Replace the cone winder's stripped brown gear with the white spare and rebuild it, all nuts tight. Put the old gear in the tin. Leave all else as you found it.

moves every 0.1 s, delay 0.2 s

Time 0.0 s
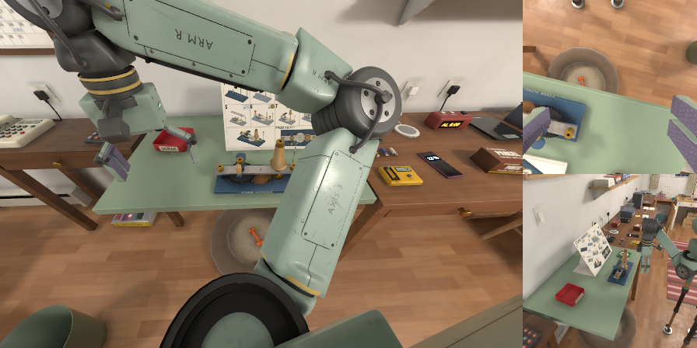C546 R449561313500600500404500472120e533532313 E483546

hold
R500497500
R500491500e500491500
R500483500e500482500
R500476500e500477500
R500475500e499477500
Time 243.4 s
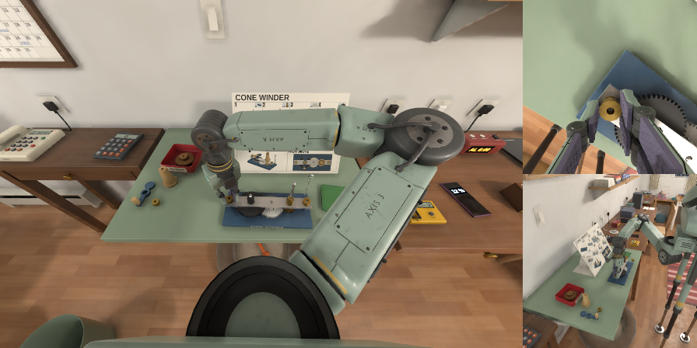C548 R473616327500600500588500547022e561548307 E501549

R501500500500559500500e499495498
R501500500500558500500e500500500
R501500500500559500500e499497499
R501500500499559500500e500501500
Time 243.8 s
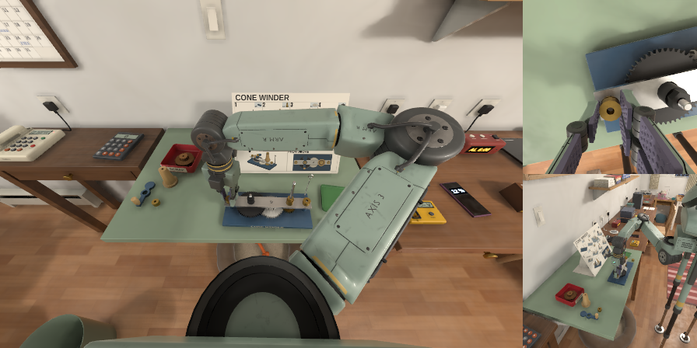C548 R473616327500600500593500462022e561547306 E501549

R501500499499555500511e500499499
R501500499500535500500
R500500500500508500500
R500500500500477500500
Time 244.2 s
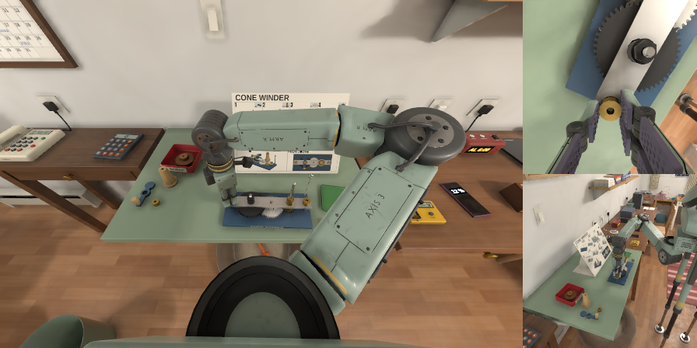C549 R473616327500600500532500405025e561547306 E501549

R500501500500453500500
R500500500500443500500e501525509
R500500500500441500500
R500500500500441500500
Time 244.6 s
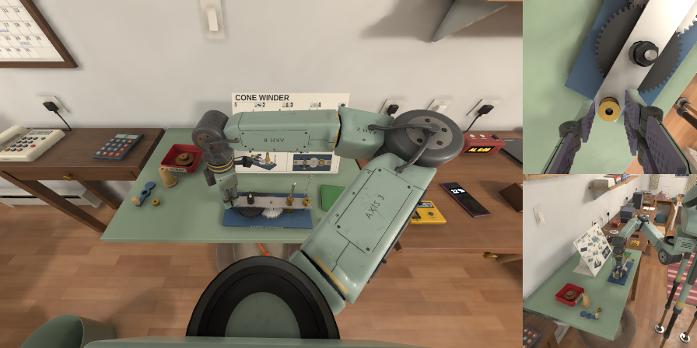C548 R473616327500600500554500416033e561550307 E501549

R500500500500440500500
R499500500500441500500
R499501500500441500500e498521507
R500500500501441500500
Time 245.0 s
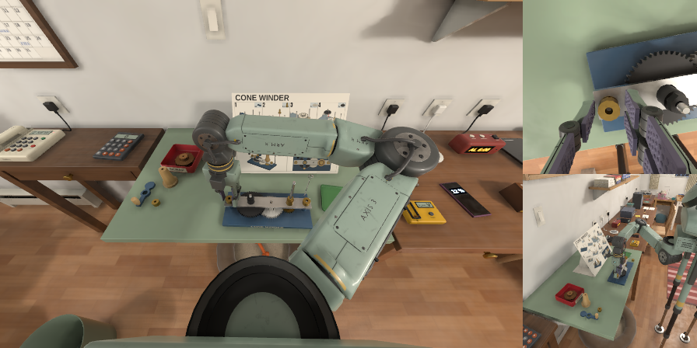C548 R473616327500600500599500489033e562560310 E501549

R500500500501442500500
R500500500500442500500e499502501
R500500500500442500500e499498500
R501500500500442500500
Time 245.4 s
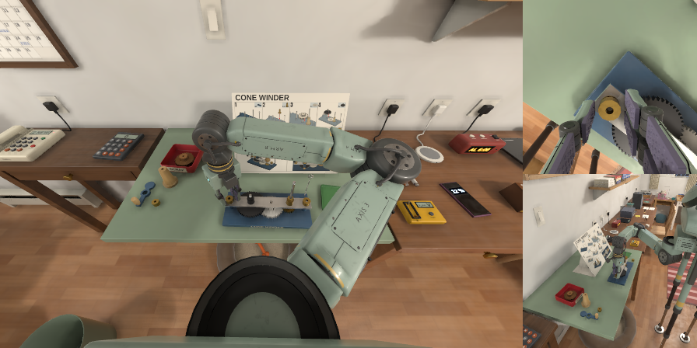C548 R473616327500600500572500570033e562568312 E501549

R500500500500440500500e500499500
R500500501500441500500e499497500
R500500500500441500500
R500501500500441500500e501497499
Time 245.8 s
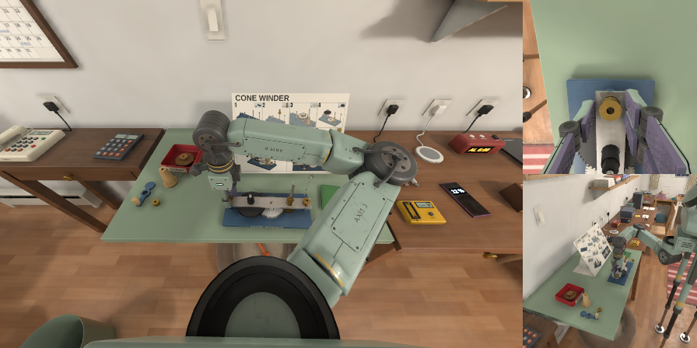C549 R473617327500600500493500600033e561568312 E501549

R500500500500442500500
R500499500500441500500
R500500500500442500500e499498500
R500500500500442500500e502492498
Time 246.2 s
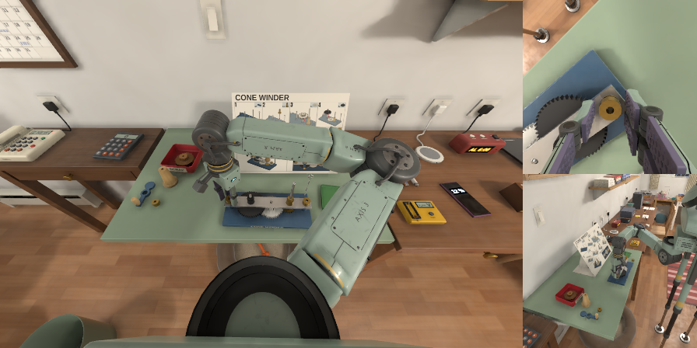C548 R473616327500600500418500557033e561568313 E501549

R500500499500441500500
R500501500500441500500e500500500
R500501501500441500500e501497499
R500499500500441500500
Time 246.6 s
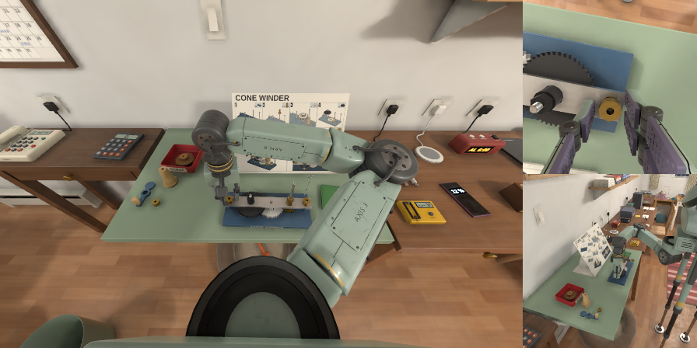C548 R473616327500600500403500474033e561569313 E501549

R500499500500445500483
R500500500500466500500
R500501500500489500500
hold
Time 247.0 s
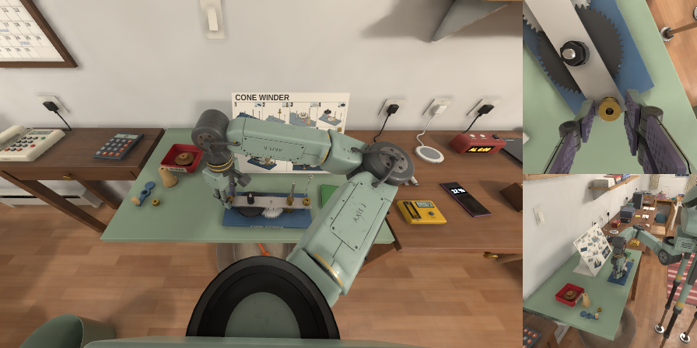C548 R473616327500600500457500410033e561571313 E501549

hold
hold
R500500499500500500493
hold
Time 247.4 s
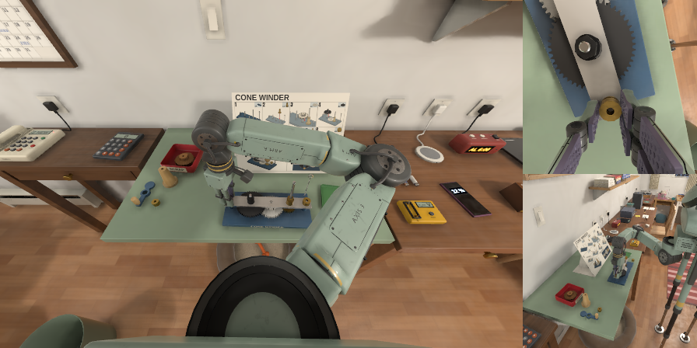C548 R473616327500600500466500406023e561572314 E501549

hold
R500500500500523500500
R500500500500546500500
R500500500500555500500
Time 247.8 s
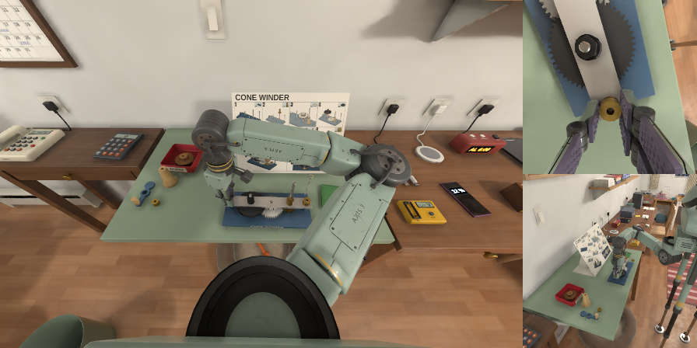C548 R473616327500600500462500407022e561572313 E501549

R500500500500556500500
R500500500500556500500
R500500500500555500500
R500500500500548500500
